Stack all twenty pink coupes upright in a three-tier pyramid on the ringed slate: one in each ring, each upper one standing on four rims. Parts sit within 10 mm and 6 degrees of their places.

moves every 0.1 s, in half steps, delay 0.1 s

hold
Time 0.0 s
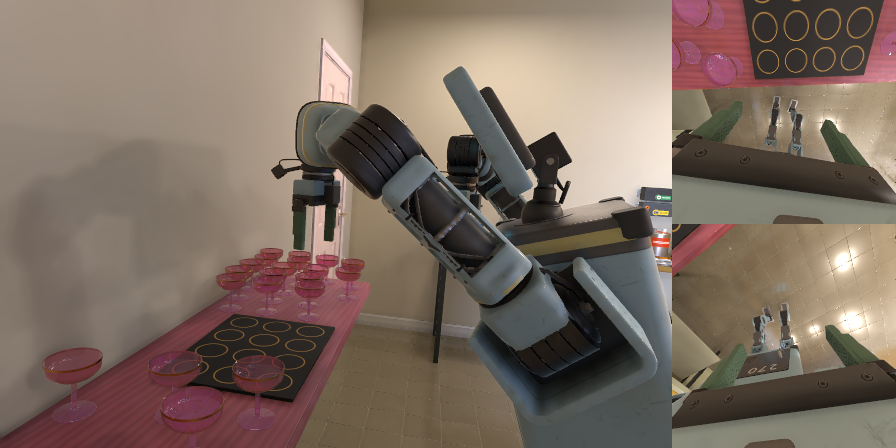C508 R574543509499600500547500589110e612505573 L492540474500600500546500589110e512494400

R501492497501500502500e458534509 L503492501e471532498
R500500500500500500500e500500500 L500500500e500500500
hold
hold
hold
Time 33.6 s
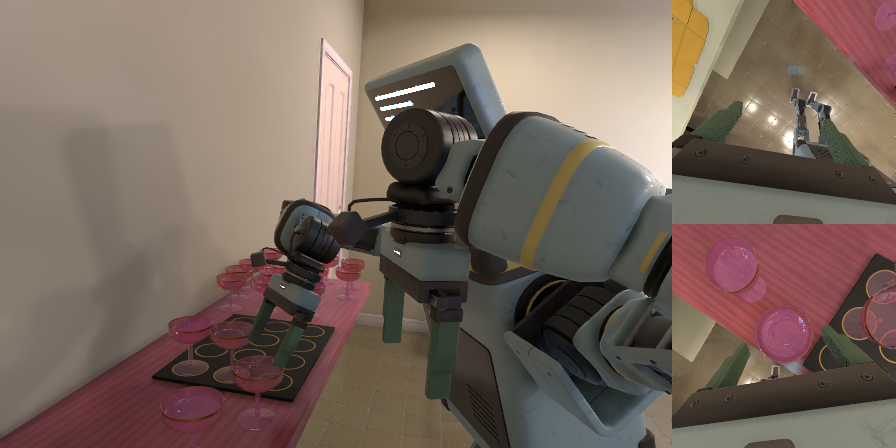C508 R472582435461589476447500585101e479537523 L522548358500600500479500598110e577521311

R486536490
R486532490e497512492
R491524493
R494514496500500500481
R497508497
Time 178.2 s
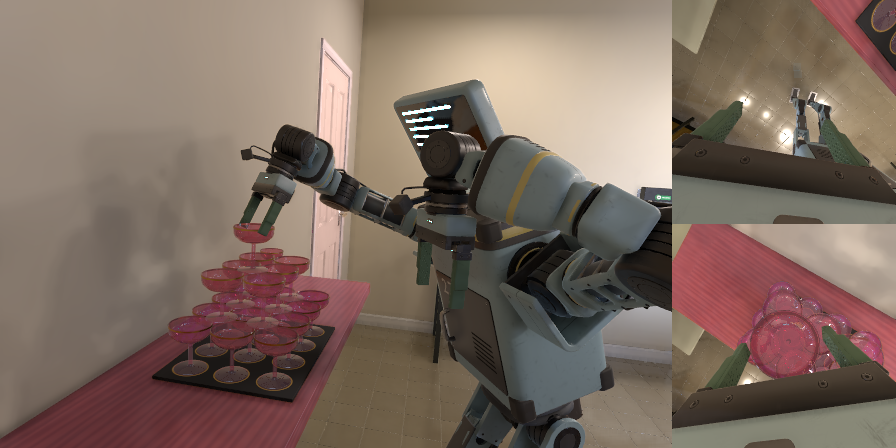C508 R456535494461589474447502585101e504520572 L543548421500600500479500598110e598520374

R524460549
R524476572
R517494589
R507512602499504498500e506518593
R503522607499506498500e512524598
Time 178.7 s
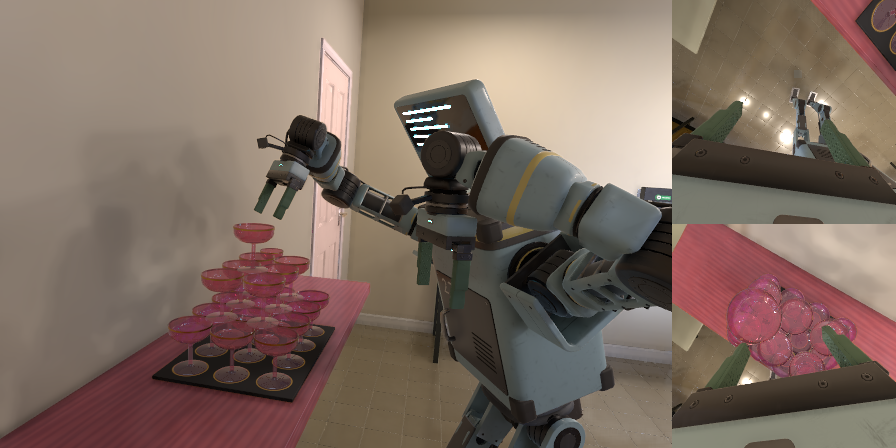C508 R461531515461588474448502586101e506520591 L543548421500600500479500598110e598521374

R499528609502506499500e518528596
R494528606502508499500e524526589
R492532607501510497500
R489530606500512500500
R488532607502514499500
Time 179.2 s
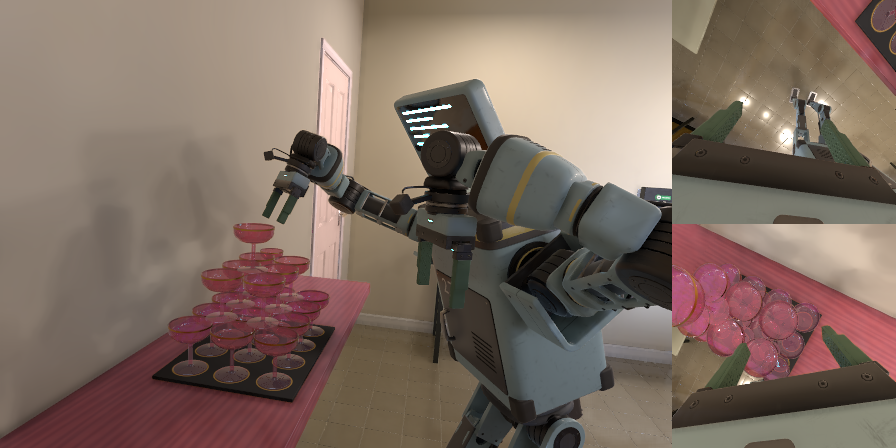C508 R460539545459589478456502590101e513528616 L543548421500600500479500598110e598520374

R488530607502516499500
R487532605500518500500e543524567
R487534605500518500500e546522562
R488534607502518499500e542522553
R488534607502518499500e543522548
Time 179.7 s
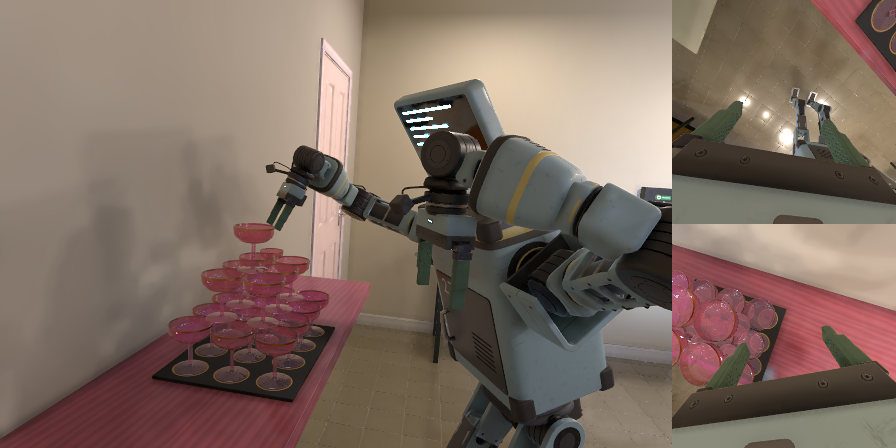C508 R457548574456589486471501596101e524536633 L543548421499600500479500598110e598520374

R487534605502518499500
R489532604500518500500
R489534604500518500500
R488536607502518499500
R487534605502518499500
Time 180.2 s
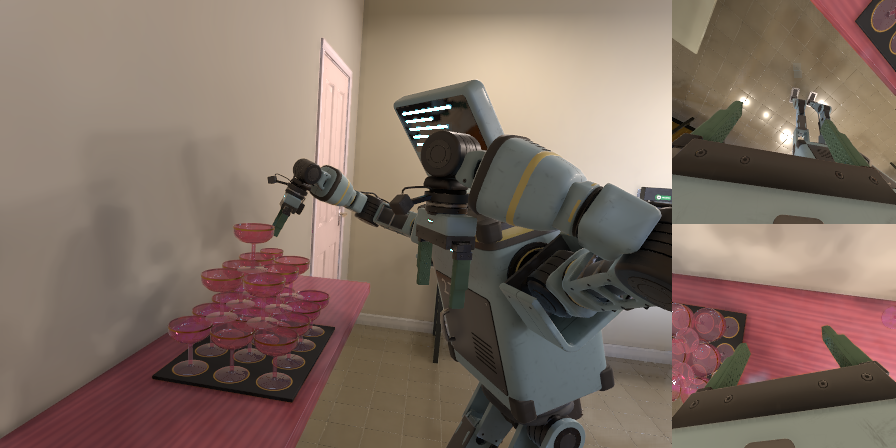C508 R454558604455589494488501599101e536542644 L543548421499600500479500598110e598521374

R489534606500516500500
R489534604500514500500
R489534606502514499500
R487534605503512501500
R487534605501510502500
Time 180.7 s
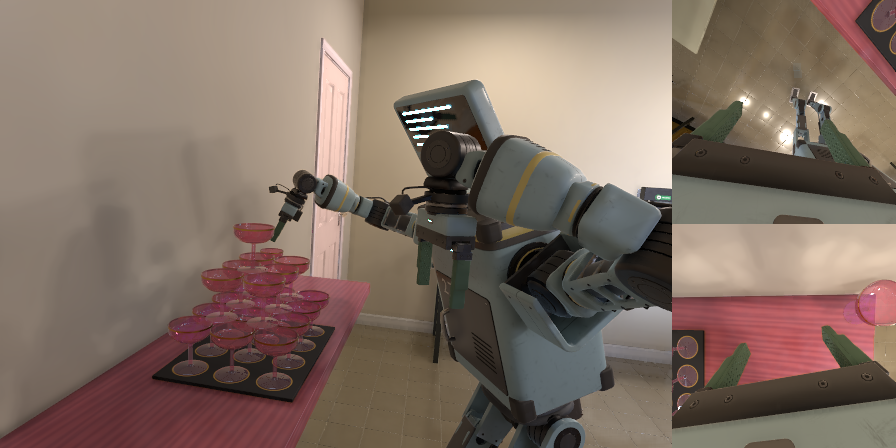C508 R451568633455589501502500600101e545546650 L543548421499600500479500598110e598521374

R489534604500508500500
R489534604e506500504
R489534604500502500500e500498500
R488532602e492500496
R488530591
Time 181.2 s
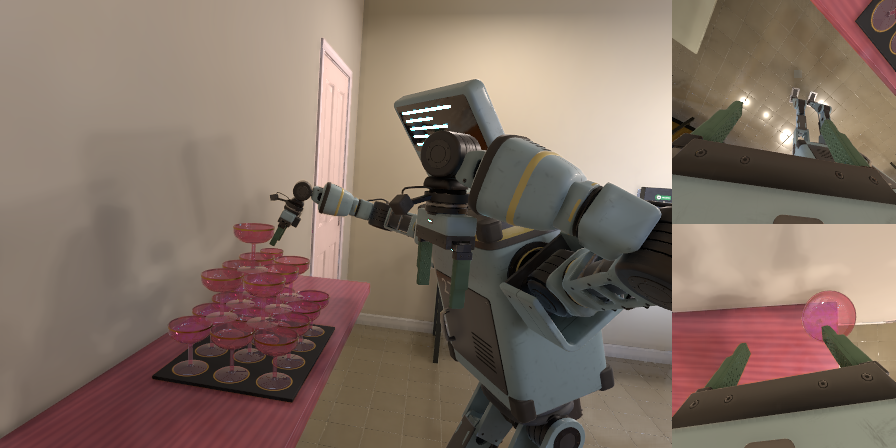C508 R448577663455589502506501600101e546546650 L543548421499600500479500598110e598520374

R490526578
R493518556
R496512536
R498506518
hold
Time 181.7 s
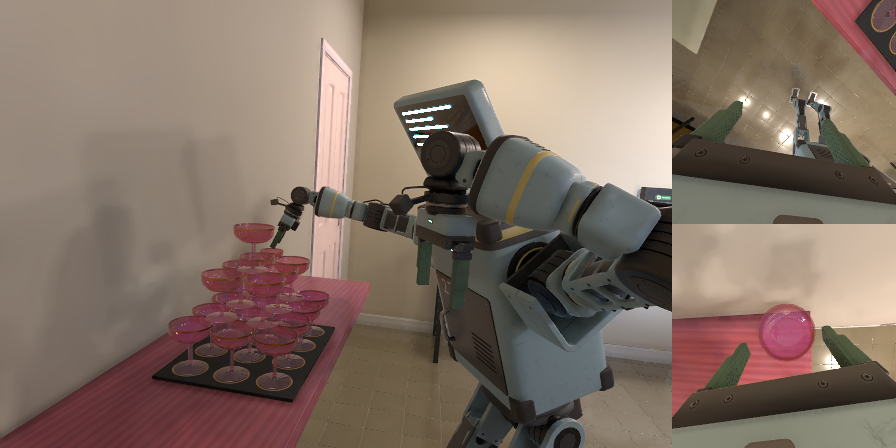C508 R446582677455589502506500600101e542547648 L543548421499600500479500598110e598521374

hold
hold
hold
R492514501
R484528502
R480534499
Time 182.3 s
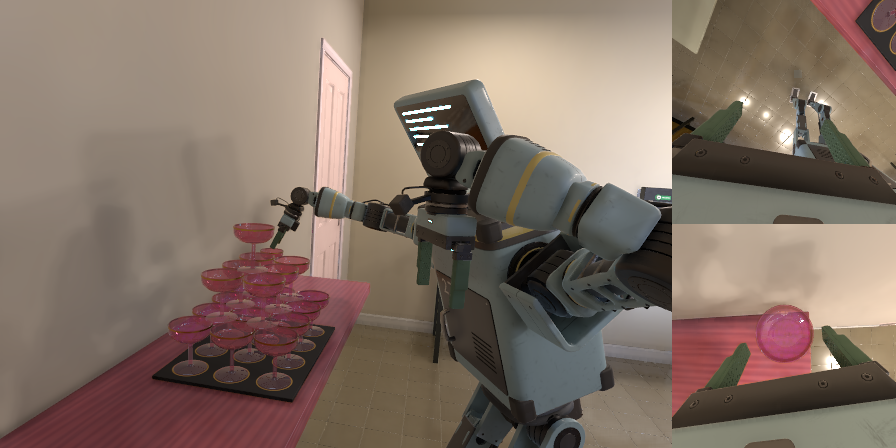C508 R445584677455589503506500600101e539547647 L543548421499600500479500598110e598521374

R483532500
R487524500
R494514500500500500481
R496506501
R498504501
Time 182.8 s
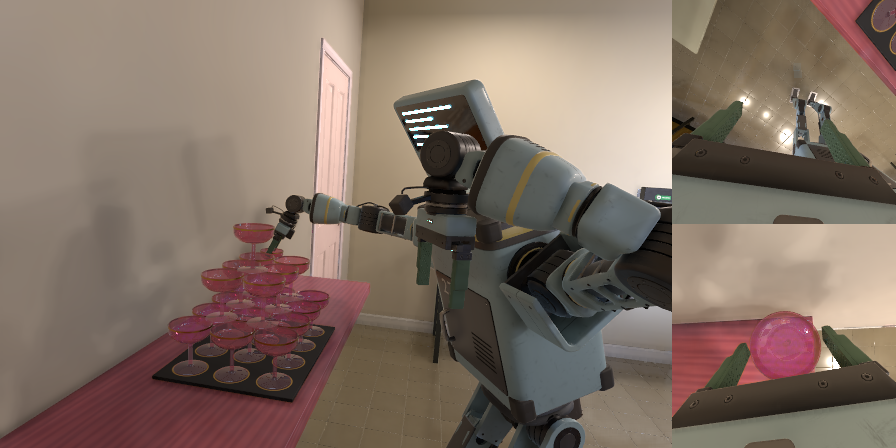C508 R442590677455589503506500600092e536549644 L543548421500600500479500598110e598520374

hold
hold
R500502500500500500495
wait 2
R499490498
R500476494
R503452478
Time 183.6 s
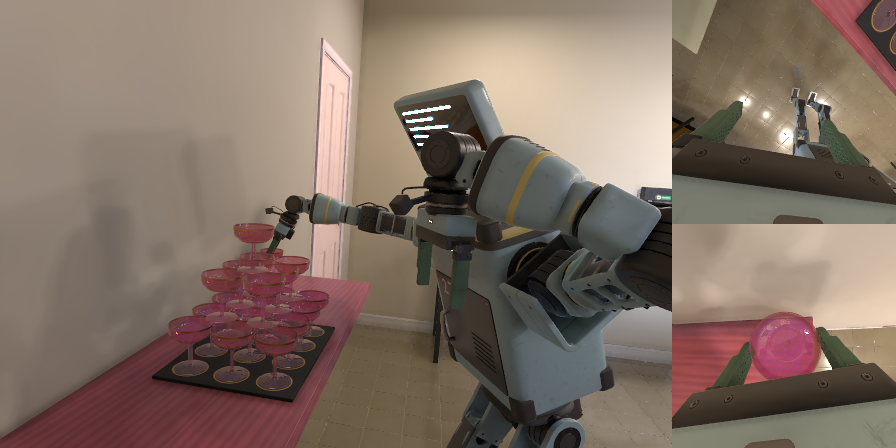C508 R441589677455589503506500600086e536548645 L543548421500600500479500598110e598521374

R508436459
R512430440
R515436424
R516444414500496500500
R516448409500494500500e513486508
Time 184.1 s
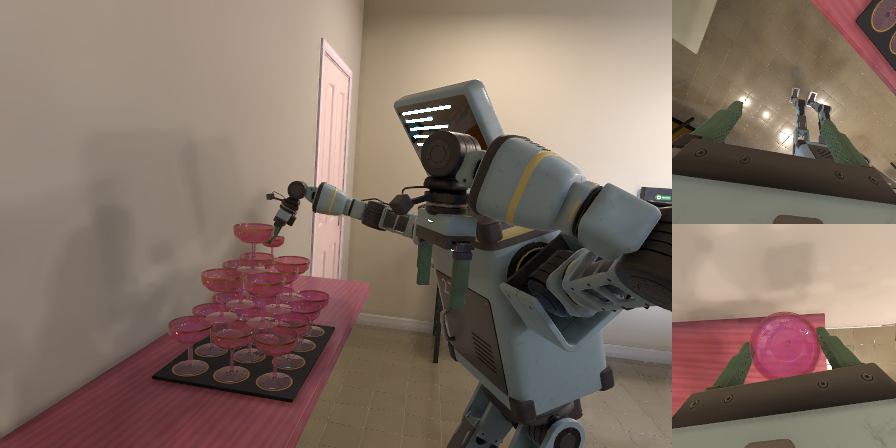C508 R444573661454589503505500600086e542545648 L543548421500600500479500598110e598520374

R515452407500492500500
R517456405499490498500
R516460403499488498500
R514460403498484501500
R514462403498482501500
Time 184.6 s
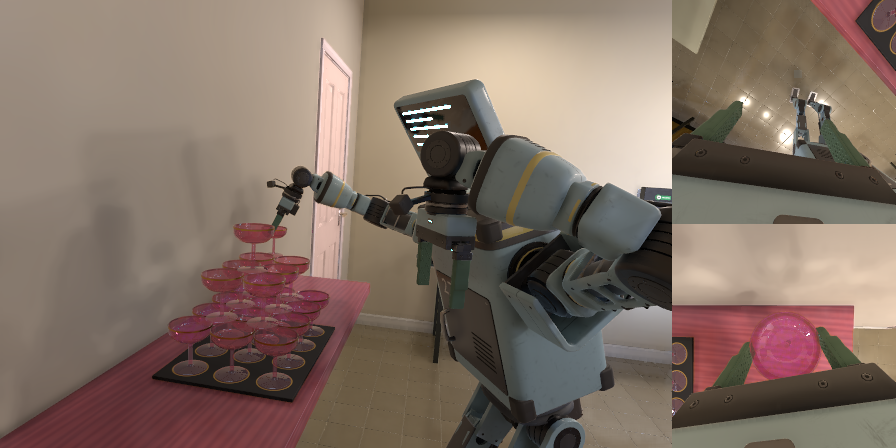C508 R448560635455589499496500600086e542543648 L543548421500600500479500598110e598520374

R513460402500482500500
R513460402500482500500e475480484
R511460400499482498500
R511462400499480498500
R511462400500480500500
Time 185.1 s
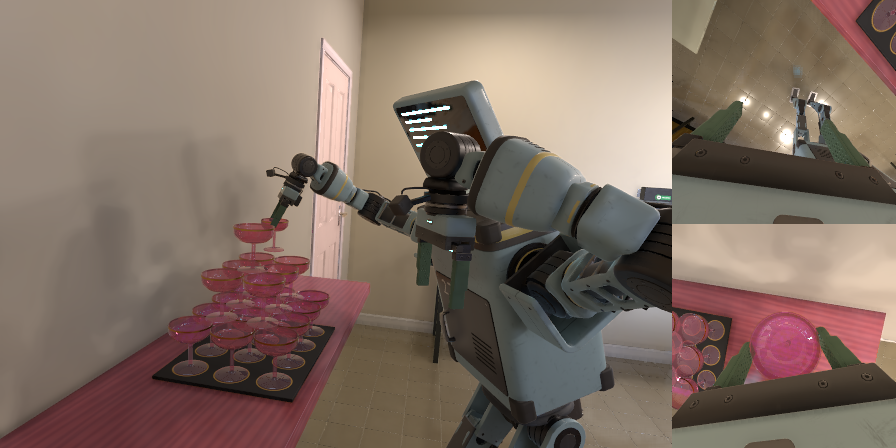C508 R452549608456589491479500598086e534538642 L543548421500600500479500598110e598521374

R510464403500480500500
R509464401498480501500
R511466400498482501500e465474462
R511468400500482500500e465470457
R510468399500482500500
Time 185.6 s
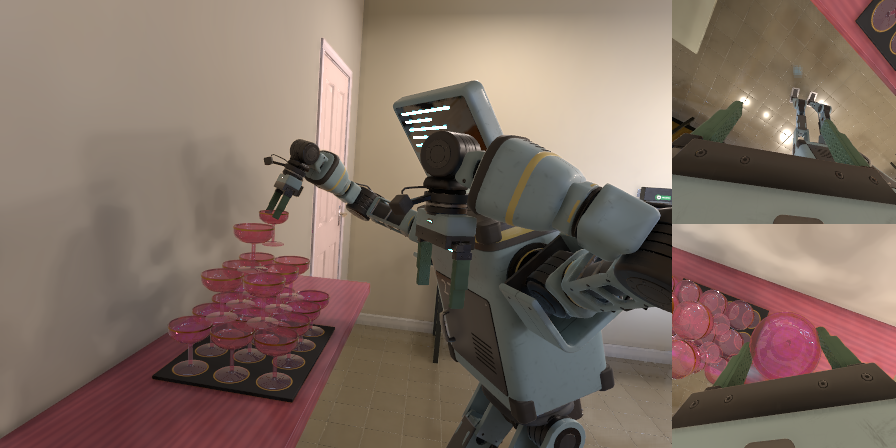C508 R454539580458589482461500592086e523531631 L543548421500600500479500598110e598520374

R510472399500486500500
R510476399500488500500
R510482399500488500500
R511488396500490500500e469476439
R511490396498494501500e473476437
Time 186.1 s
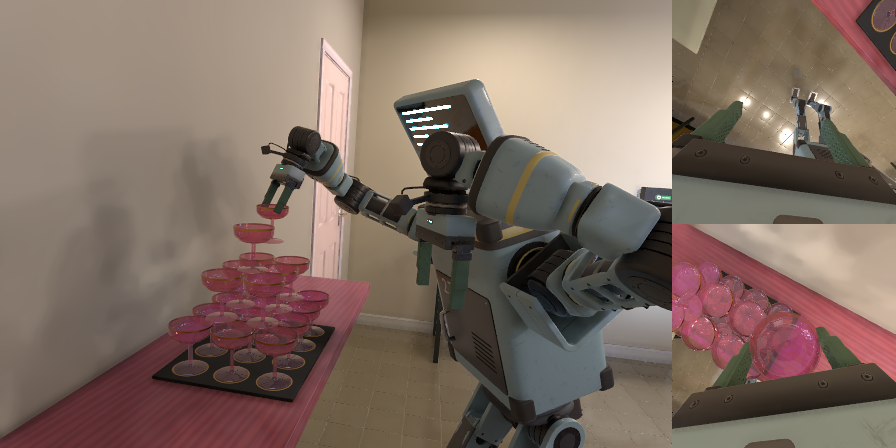C508 R457533552461589477449500586086e513525615 L543548421500600500479500598110e598520374

R511492394e472478429
R509496397500498500500e476480428
R508498406
R509496418
R507498442
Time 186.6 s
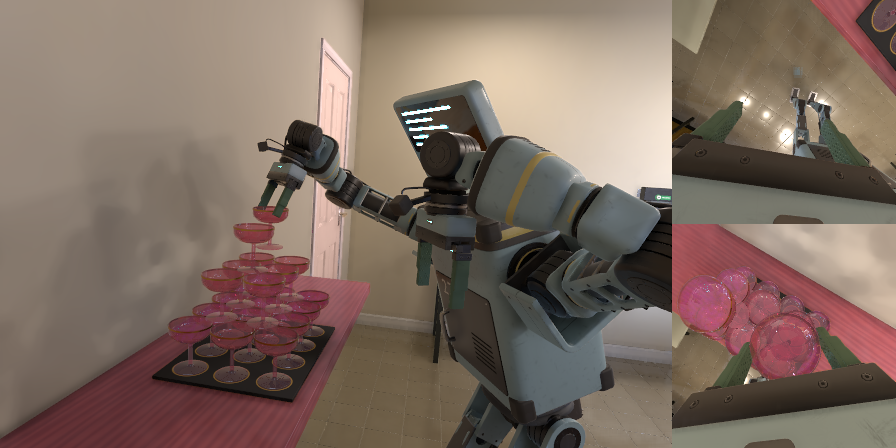C508 R459531524462589476447500585086e507520596 L543548421500600500479500598110e598521374

R503500467
R501500485
hold
hold
R501498502
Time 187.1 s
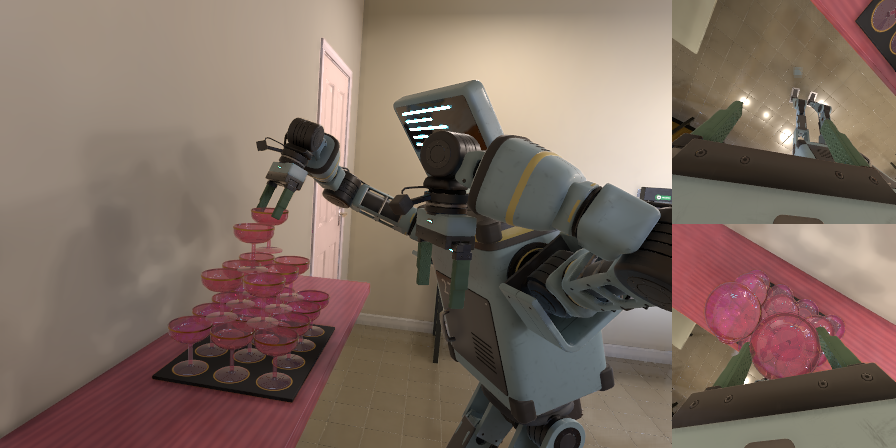C508 R460531517462589476447500585086e506520592 L543548421500600500479500598110e598521374

hold
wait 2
R501512496
R500524494
R500528494
R501522496
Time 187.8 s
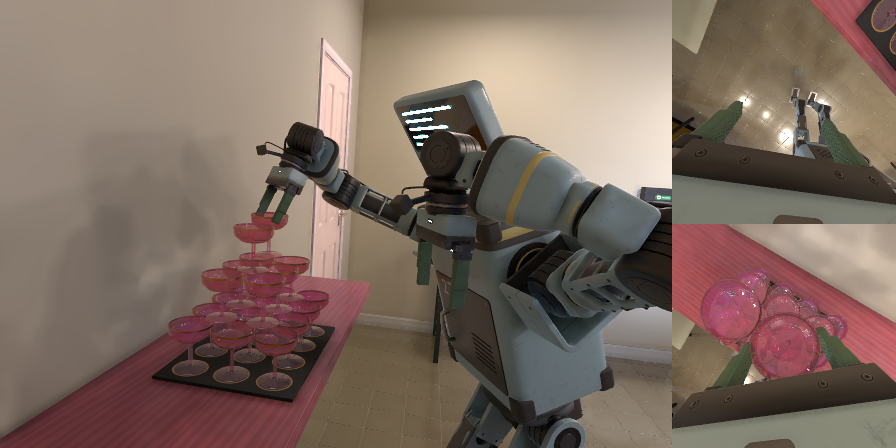C508 R460535516462589476447500585086e505522592 L543548421500600500479500598110e598521374

R499516498
R500510500
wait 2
R500500500500500500500
hold
R500500500500500500515
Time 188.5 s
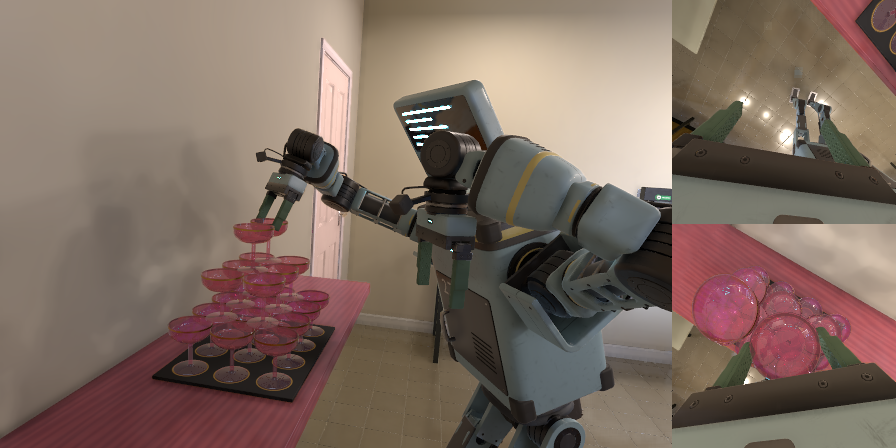C508 R460538516462589476447500585086e505523593 L543548421500600500479500598110e598521374

hold
hold
hold
hold
R505492502
R513482508
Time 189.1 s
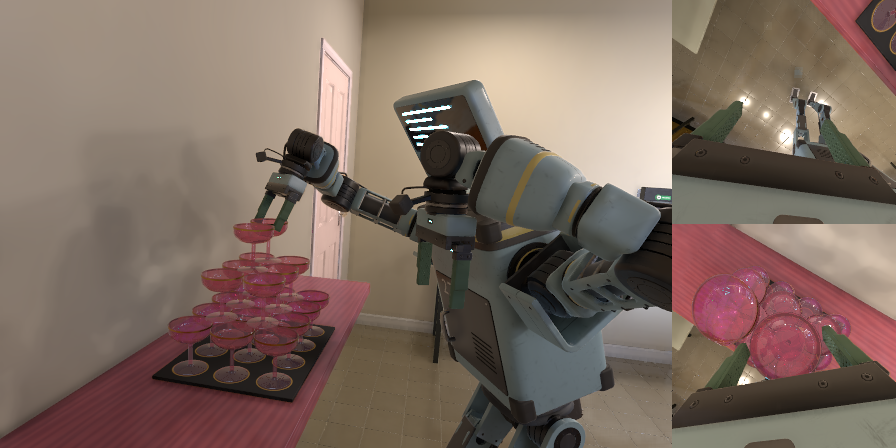C508 R460537516462589476447500585101e505523593 L543548421500600500479500598110e598521374

R528470520
R544464533e517480534
R561468546e523480551
R573474554
R572480559
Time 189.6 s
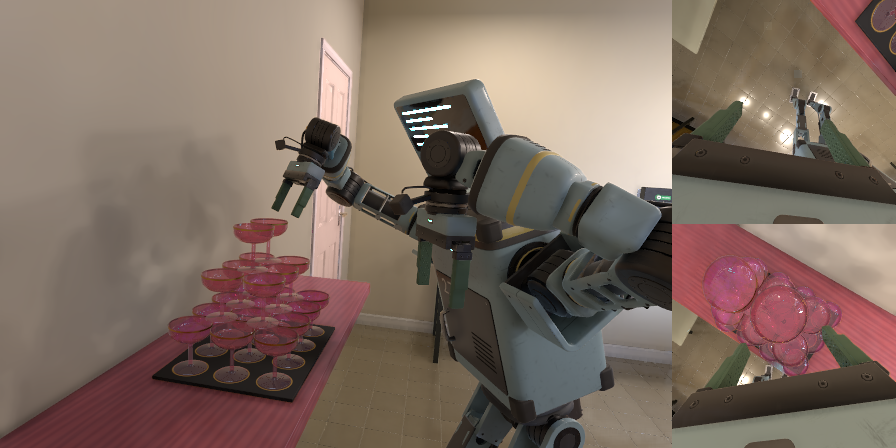C508 R474530526461589476447500585101e510519603 L543548421500600500479500598110e598521374

R570476558
R565478551
R556478543e530484542
R539484533e529480534
R522490520e521486524
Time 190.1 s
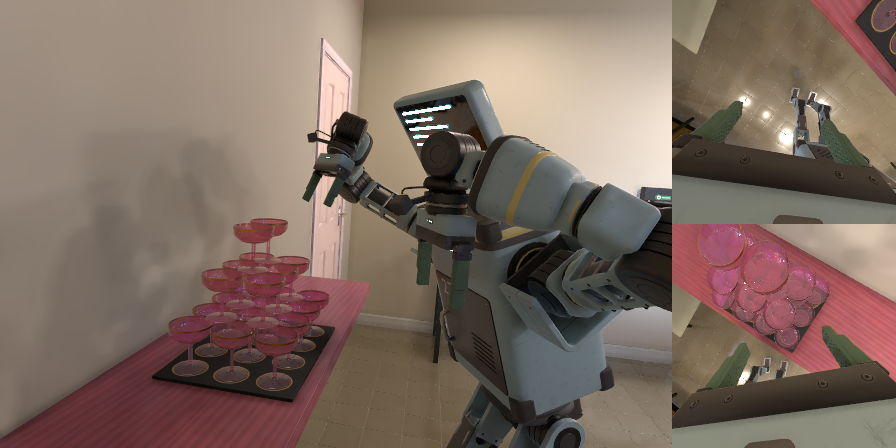C508 R490524538461589476447500585101e518516616 L543548421500600500479500598110e598521374

R510496509
hold
hold
hold
hold
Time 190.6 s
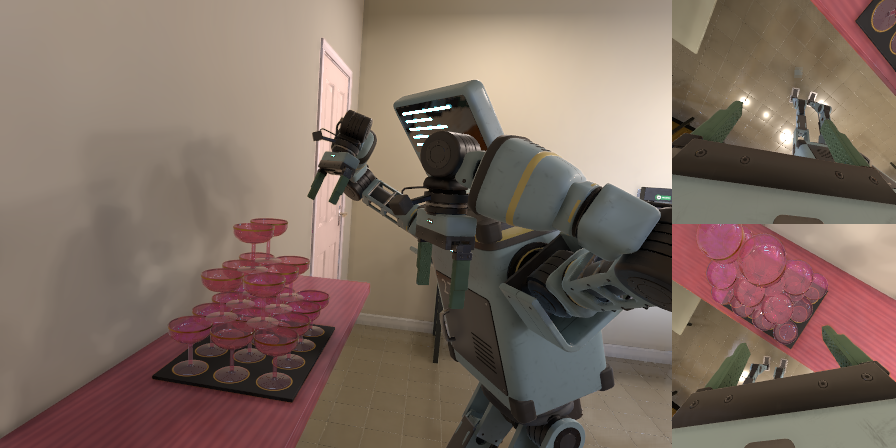C508 R492523539462589476447500585101e519515617 L543548421500600500479500598110e598521374

hold
hold
hold
hold
hold
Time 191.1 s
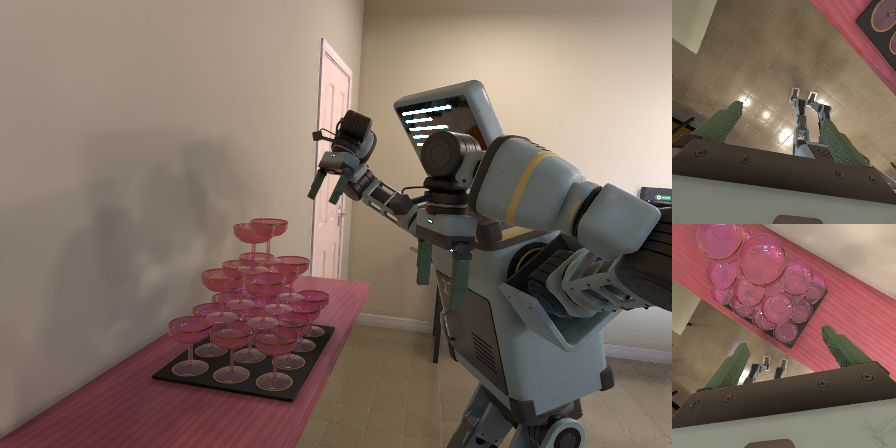C508 R492523539462589476447500585101e519515617 L543548421500600500479500598110e598521374

done
